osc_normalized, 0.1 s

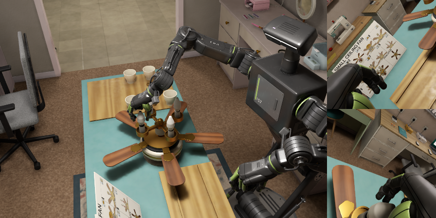R 580 -224 276, 1 0 -100, 85 -53 1, 42, tips 15 18 124, 24 75 126, 6 75 125, -10 40 65, -21 38 58. L 433 346 368, 0 -1 -100, -82 57 -1, 48, tips 15 -15 124, 24 -78 125, 6 -79 126, -9 -40 66, -22 -39 60. Base. Camera 916 843 1220, -30 -72 -63, -91 41 -4

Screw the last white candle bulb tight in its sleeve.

[0.000, 0.000, 0.000, 0.007, 0.003, 0.294, 0.13, 0.000, 0.000, 0.000, 0.000, 0.000, 0.000, 0.000, 0.000, 0.000, 0.000, -0.001, 0.007, 0.000, 0.000, 0.000, 0.000, 0.000, 0.000, 0.000, 0.000, 0.000, -0.01, 0.000, 0.000, 0.000, 0.000, 0.000, 0.000, 0.000, 0.000, 0.000, 0.000, 0.000, 0.000, 0.000, 0.000, 0.000, 0.000, 0.000, 0.000]
